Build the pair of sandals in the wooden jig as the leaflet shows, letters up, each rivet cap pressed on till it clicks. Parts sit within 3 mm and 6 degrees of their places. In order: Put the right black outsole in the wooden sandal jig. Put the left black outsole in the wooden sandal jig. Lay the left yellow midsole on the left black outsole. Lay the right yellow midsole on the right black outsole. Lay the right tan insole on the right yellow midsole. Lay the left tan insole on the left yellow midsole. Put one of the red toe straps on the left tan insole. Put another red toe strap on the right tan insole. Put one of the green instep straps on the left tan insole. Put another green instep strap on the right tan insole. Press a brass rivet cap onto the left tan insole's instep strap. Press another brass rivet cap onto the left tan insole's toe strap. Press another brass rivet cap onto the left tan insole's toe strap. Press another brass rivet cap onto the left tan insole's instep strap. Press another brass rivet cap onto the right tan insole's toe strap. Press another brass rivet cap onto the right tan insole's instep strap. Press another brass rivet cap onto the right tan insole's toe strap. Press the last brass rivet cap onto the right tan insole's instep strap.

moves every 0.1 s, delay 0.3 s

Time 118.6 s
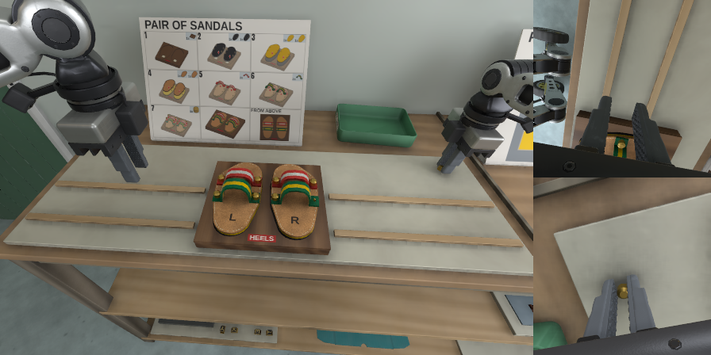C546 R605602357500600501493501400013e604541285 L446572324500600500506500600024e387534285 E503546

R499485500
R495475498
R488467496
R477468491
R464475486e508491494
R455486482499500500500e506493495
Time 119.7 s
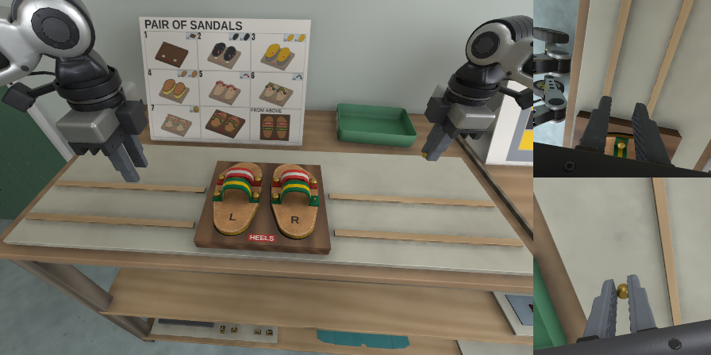C546 R579585347501600501493501400013e609535281 L446572324500600500506500600024e387533285 E503546

R448501480
R448500480e484501514
R449500480e482500515
R449500480e478500517
R452502481
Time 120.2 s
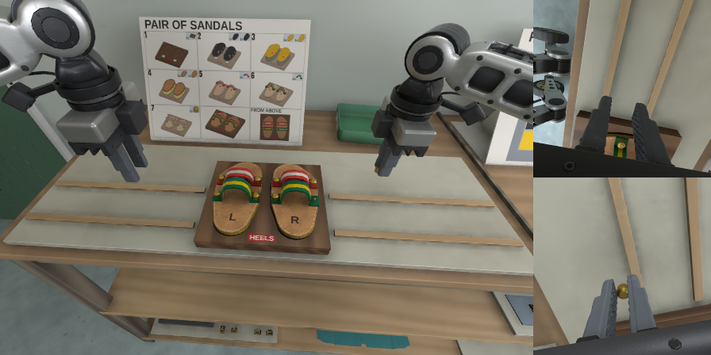C546 R550585336500600500493500400013e603537287 L446572324500600500506500600024e387534285 E503546

R457503483
R467506487
R480509492500501500500
R491509496
R497505499
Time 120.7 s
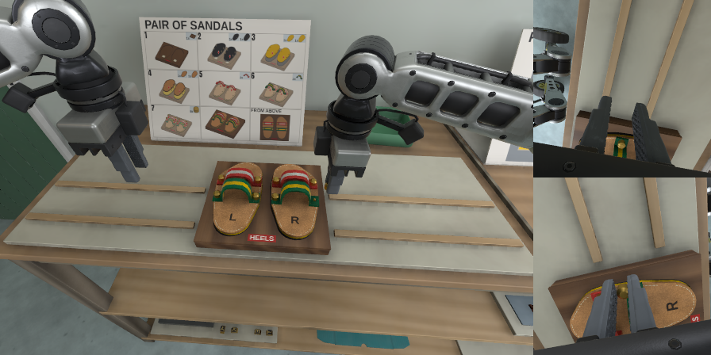C546 R526586326500600500493500400013e591539295 L446572324500600500506500600024e387534285 E503546

R499501500
hold
hold
R501503500500499501500
R502506501
R502506501
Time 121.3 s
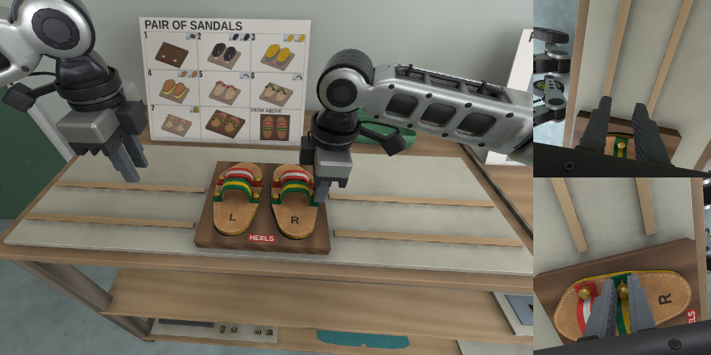C546 R524589325500600500492500400013e589540296 L446572324500600500506500600024e387534285 E503546

R501504500
R500505500
R500506500
R500508500
R500510500
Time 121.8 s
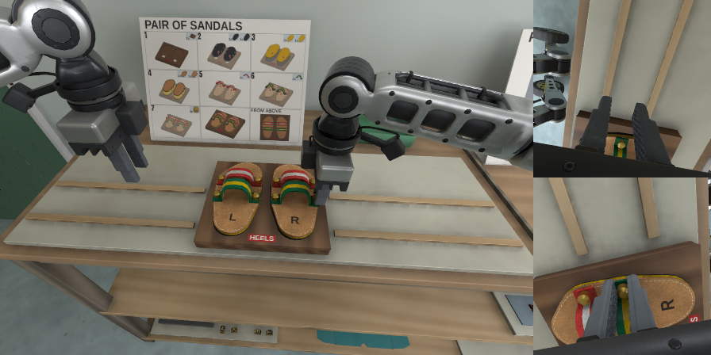C546 R524591326499600500493500400013e590541295 L446572324500600500506500600024e387534285 E503546

R501507500
hold
R501503500499500499500
R501499500
R501497500
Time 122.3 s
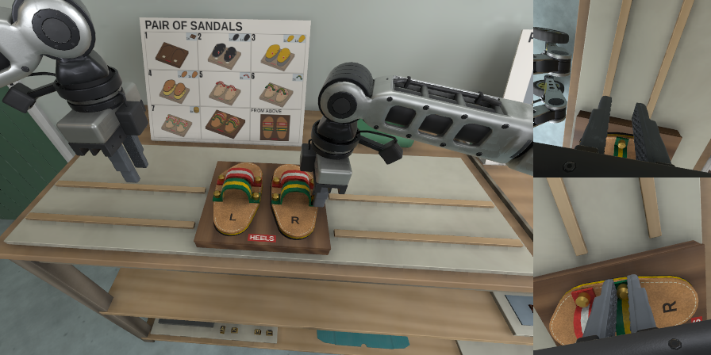C546 R524593326499600501493501400013e590542295 L446572324500600500506500600024e387534285 E503546

R501496500
R501496500
hold
R501497500
hold
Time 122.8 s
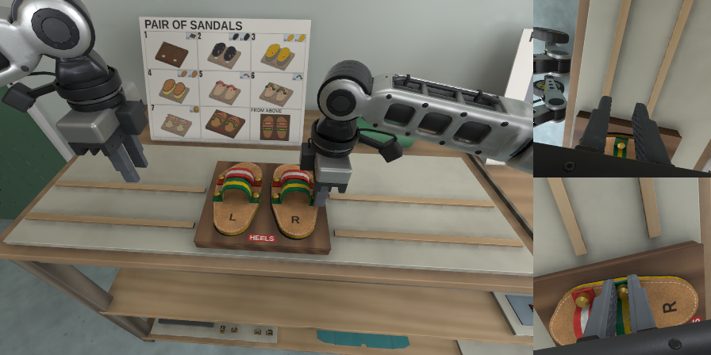C546 R524592326499600500493500400013e590542295 L446572324500600500506500600024e387533285 E503546

hold
R501497500
R501496500
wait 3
R500499500
R500500500
R500501500
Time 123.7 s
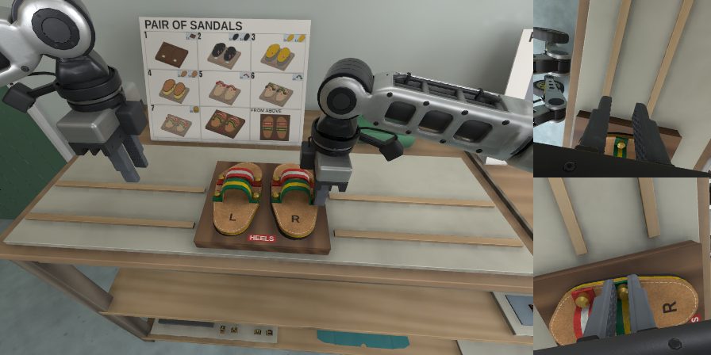C546 R524591326499600500493500400013e590542295 L446572324500600500506500600024e387533285 E503546

R501502500
hold
hold
hold
R500500500500500500511
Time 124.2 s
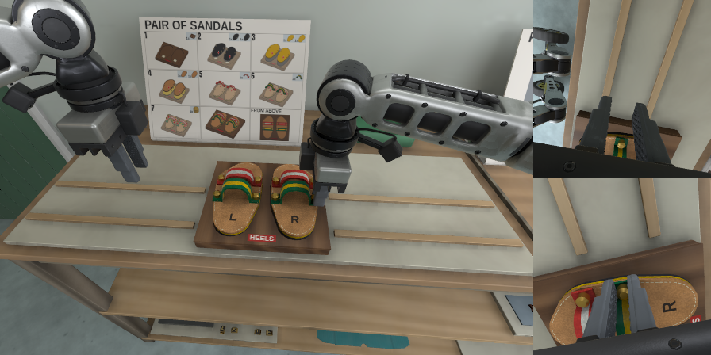C546 R524592326499600500493500400013e590542295 L446572324500600500506500600024e387534285 E503546

hold
hold
hold
R500495499
R500487499
R505478499
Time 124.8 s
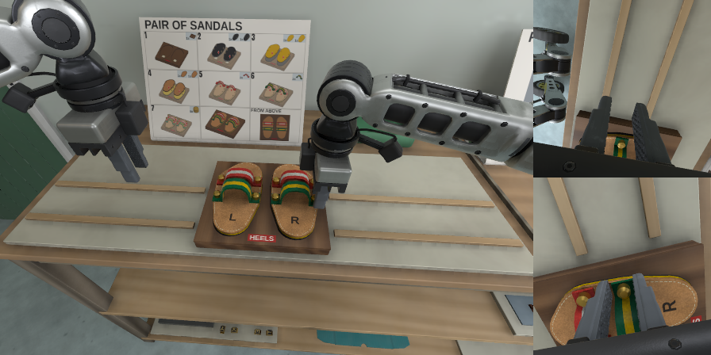C546 R524592326499600500493500400024e590542295 L446572324500600500506500600024e387534285 E503546

R514470496
R525469492
R536475488
R542482487e532489477
R541487487e532492474
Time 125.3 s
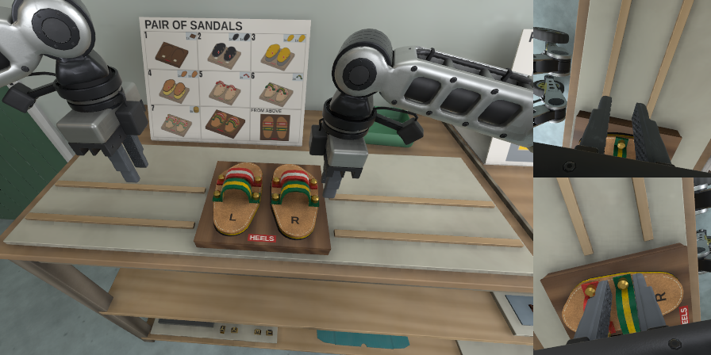C546 R530580324499600501493501400024e595536293 L446572324500600500506500600024e387534285 E503546

R534492489e525495477
R525495492499500499500
R515497495
R506499498
hold
